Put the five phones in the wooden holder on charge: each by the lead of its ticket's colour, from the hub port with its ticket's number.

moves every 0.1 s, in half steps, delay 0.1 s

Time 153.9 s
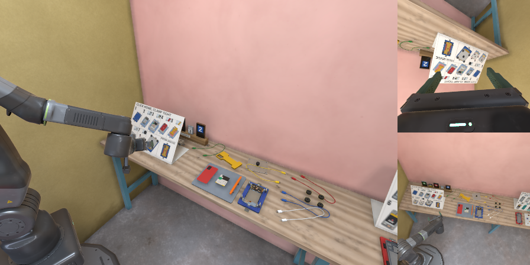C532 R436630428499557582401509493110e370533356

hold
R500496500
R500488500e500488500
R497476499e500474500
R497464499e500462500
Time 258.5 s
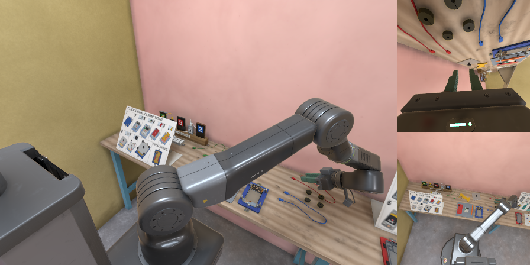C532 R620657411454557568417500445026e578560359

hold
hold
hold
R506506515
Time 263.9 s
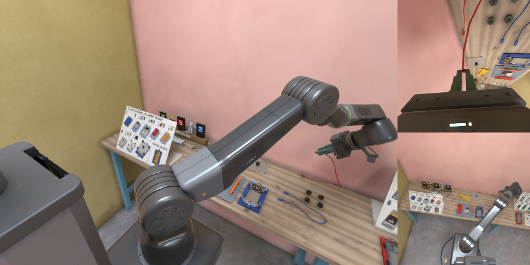C532 R634627422468577555440529425009e569548367

R481398506496482476500
R472400510496482476500
R461408515496482476500
R453414518498482475500
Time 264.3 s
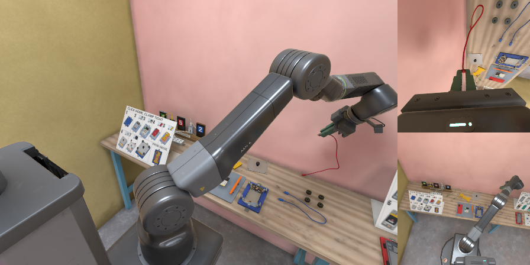C532 R629605424476584549457536417009e559532367

R444422522496482476500
R436430523496482476500
R426440525494480476500
R420448526495480478500
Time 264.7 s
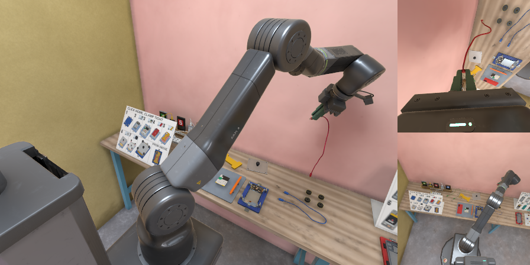C532 R617589429486589544476540412009e543516367

R413458527495480478500
R407466527495480478500
R402474530496480480500
R400482530496480480500
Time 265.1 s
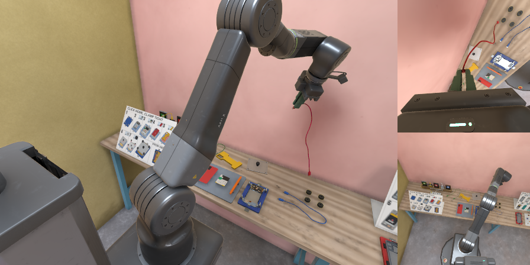C532 R597581435495592539497539408009e525504365

R397488529497480482500
R395492528497480482500
R396494527497480482500
R396496527497480482500
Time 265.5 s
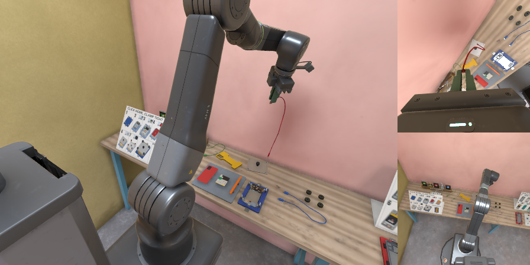C532 R575579442503593536517535408009e509497362

R395498528497480484500
R394498526499480483500
R396498526499480483500
R396498526499480483500
